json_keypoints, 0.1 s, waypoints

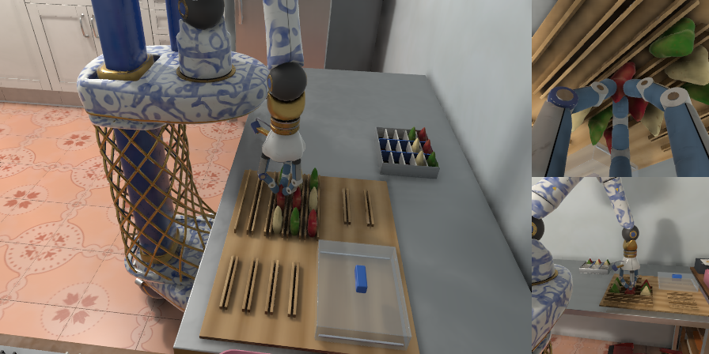R 303 -310 59, 0 -1 -100, 94 34 0, 9, tips 0 -13 147, 11 6 146, -10 6 146. Base. Camera 354 -1044 629, -10 80 -60, 99 13 2
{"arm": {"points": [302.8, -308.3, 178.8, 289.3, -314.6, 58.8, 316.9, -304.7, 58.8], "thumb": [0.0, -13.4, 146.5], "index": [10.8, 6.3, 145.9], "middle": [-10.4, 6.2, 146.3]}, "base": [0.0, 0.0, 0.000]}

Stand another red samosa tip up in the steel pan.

{"arm": {"points": [302.6, -308.5, 178.7, 293.7, -312.5, 58.7, 312.5, -305.7, 58.8], "thumb": [0.0, -8.8, 144.8], "index": [6.7, 3.5, 143.7], "middle": [-5.7, 3.4, 144.3]}, "base": [0.1, 0.3, 0.000]}
